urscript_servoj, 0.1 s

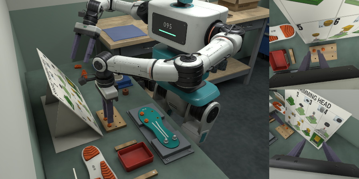R joints 46 88 -34 134 -99 69 28, 437 -301 193, 54 19 -82, 34 -94 0, 76. L joints 89 13 -95 80 -90 85 54, 493 27 63, 0 0 -100, -22 -98 0, 30. Torso joints 381. Base. Camera 873 688 702, -51 -65 -55, -78 62 -1
servoj([0.7988, 1.5285, -0.5850, 2.3384, -1.7195, 1.1993, 0.4837]) # right
rq_move(103) # right
servoj([1.5516, 0.2347, -1.6522, 1.3976, -1.5754, 1.4811, 0.9453]) # left
rq_move(194) # left
set_torso([0.381])
set_base([0.000, 0.000, 0.0000])

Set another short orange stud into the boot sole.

servoj([1.5226, 0.2309, -1.6686, 1.3890, -1.5981, 1.4544, 0.9423]) # left
set_base([0.000, 0.000, -0.0001])
